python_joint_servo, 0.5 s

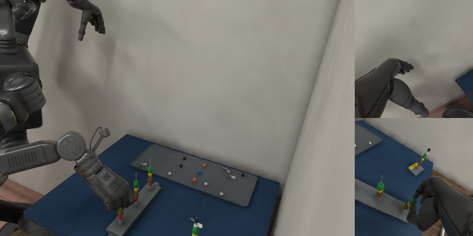R joints 110 140 -100 130 -123 67 -124, 191 -588 96, 15 9 -98, 51 -86 0, 5, tips 17 32 107, 18 60 108, 7 45 65, -10 42 58, -22 41 53. L joints 161 -11 -92 72 119 -115 104, 298 -96 469, 1 10 -99, -85 -52 -6, 96, tips 15 12 123, 21 -106 124, 4 -106 125, -13 -107 122, -28 -104 102. Torso joints 242. Base. Camera -30 -1172 693, 50 74 -45, 84 -54 6
right.servo_j([1.923, 2.449, -1.748, 2.263, -2.141, 1.162, -2.163])
right.gripper.move(0.005)
right.move_thumb(0.017, 0.032, 0.107)
right.move_index(0.018, 0.060, 0.108)
right.move_middle(0.007, 0.045, 0.065)
right.move_ring(-0.010, 0.042, 0.058)
right.move_little(-0.022, 0.041, 0.053)
left.servo_j([2.804, -0.186, -1.610, 1.254, 2.068, -2.009, 1.823])
left.gripper.move(0.096)
left.move_thumb(0.015, 0.012, 0.123)
left.move_index(0.021, -0.106, 0.124)
left.move_middle(0.004, -0.106, 0.125)
left.move_ring(-0.013, -0.107, 0.122)
left.move_little(-0.028, -0.104, 0.102)
torso.move(0.242)
base.move(0.000, 0.000, 0.000)

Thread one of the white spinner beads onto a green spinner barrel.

right.servo_j([1.894, 2.391, -1.544, 2.273, -2.000, 1.305, -2.166])
right.gripper.move(0.015)
right.move_thumb(0.017, 0.026, 0.107)
right.move_index(0.017, 0.067, 0.108)
right.move_middle(0.007, 0.044, 0.072)
right.move_ring(-0.010, 0.041, 0.064)
right.move_little(-0.021, 0.038, 0.056)
left.servo_j([2.800, -0.184, -1.612, 1.262, 2.068, -2.004, 1.828])
torso.move(0.244)
